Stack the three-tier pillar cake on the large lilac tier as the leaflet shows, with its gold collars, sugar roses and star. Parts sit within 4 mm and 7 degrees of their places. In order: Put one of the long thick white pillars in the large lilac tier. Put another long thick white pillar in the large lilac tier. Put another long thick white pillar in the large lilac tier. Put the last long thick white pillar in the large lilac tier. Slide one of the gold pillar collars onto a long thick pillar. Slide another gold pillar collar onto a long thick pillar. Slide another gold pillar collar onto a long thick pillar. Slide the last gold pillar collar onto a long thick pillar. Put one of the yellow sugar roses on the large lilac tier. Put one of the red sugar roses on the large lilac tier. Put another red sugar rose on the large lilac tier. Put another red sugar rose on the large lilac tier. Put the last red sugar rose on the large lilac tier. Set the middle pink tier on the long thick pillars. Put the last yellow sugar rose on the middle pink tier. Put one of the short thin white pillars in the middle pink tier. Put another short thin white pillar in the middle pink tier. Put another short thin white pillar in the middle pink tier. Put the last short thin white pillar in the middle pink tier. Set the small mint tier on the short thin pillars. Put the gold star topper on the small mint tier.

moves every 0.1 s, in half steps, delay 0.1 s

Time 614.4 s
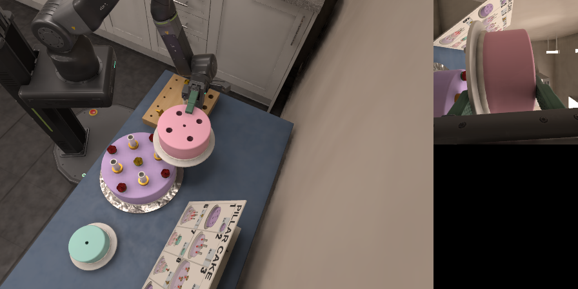C561 R494663353481498402500400502075e474580417

R404482469
R405482471
R407484473
R416496475
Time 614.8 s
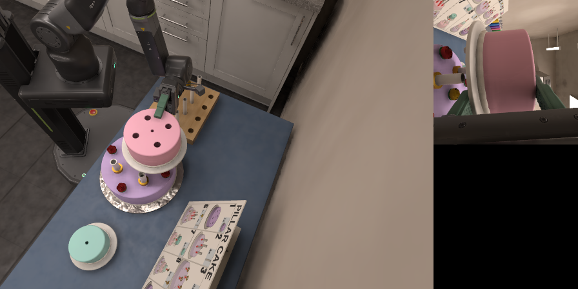C561 R473660346481498402500400502075e466574409

R431510479496500499500
R458518489
R483518498496502501500
R497508503
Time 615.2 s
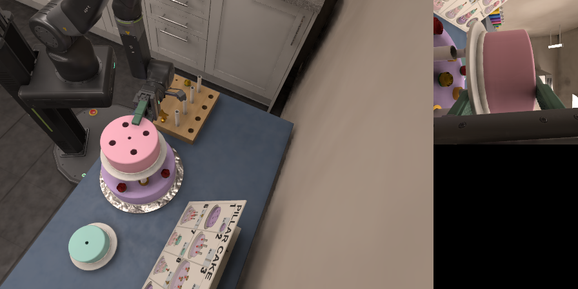C561 R461664342481499402500400501075e464574400

R499498502
hold
hold
hold
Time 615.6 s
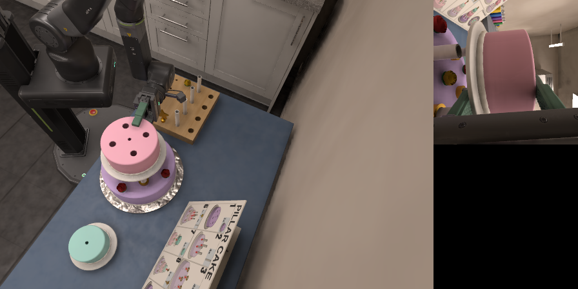C561 R461665342480499402500400501075e465575400

R499494502
hold
R499492504
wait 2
R497494503
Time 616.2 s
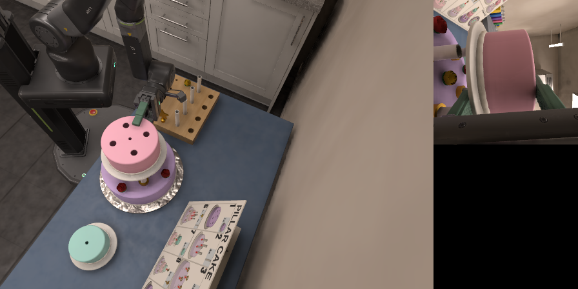C561 R462665342480499402500400501075e466575400

hold
R499496502
R498500500496502501500
R496502501
R496504501496502501500
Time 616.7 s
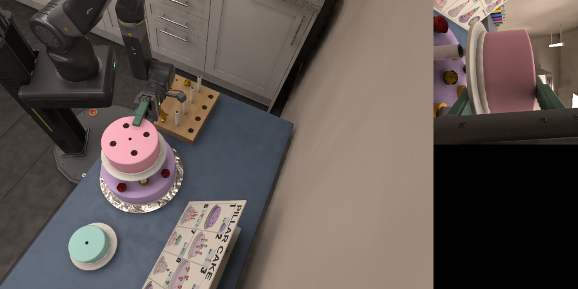C561 R462665342480499402500400501075e466576400

R496506501
R499506502
R499506502
R497508503
